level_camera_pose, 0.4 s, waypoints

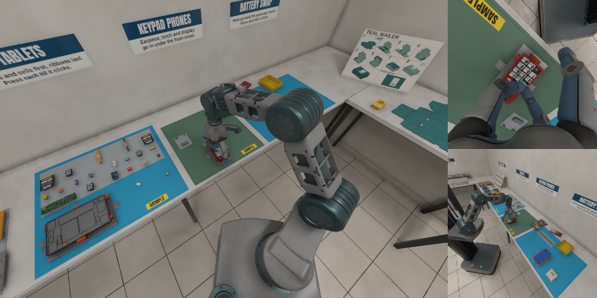R -36 623 475, -1 100 0, -87 0 -48, 0, tips 0 -7 157, 97 0 156, 0 8 158, -98 0 155. Base. Camera 694, 0 81 59, 100 0 0
R491656369499600500413500452000t500500500i500500500m500500500r500500500 B500500500

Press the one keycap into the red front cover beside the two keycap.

R490658368500600500417500445000t500519488m500470478 B501500500
